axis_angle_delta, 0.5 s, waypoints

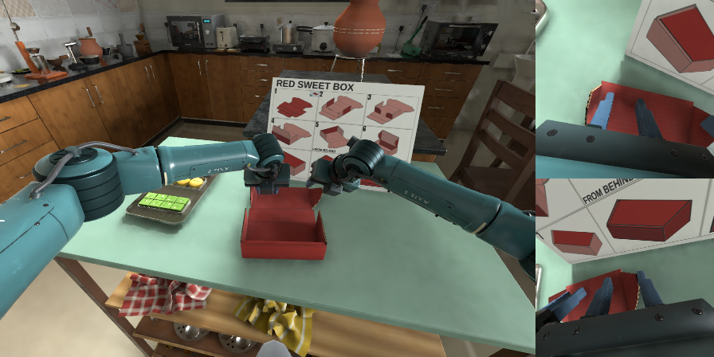R 622 -127 38, 58 23 -78, -3 -95 -31, 41. L 626 14 18, 48 0 -88, 1 -100 0, 36. Base. Camera 114 2 444, 80 2 -60, 2 -100 0

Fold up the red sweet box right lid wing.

right position: 0.0 2.8 1.0; rotation: 0.99 0.00 0.13 6.4; gripper: 4.0
left position: -0.1 -0.3 -0.7; rotation: -0.60 0.70 -0.40 0.7
base: 0.0 0.0 0.0
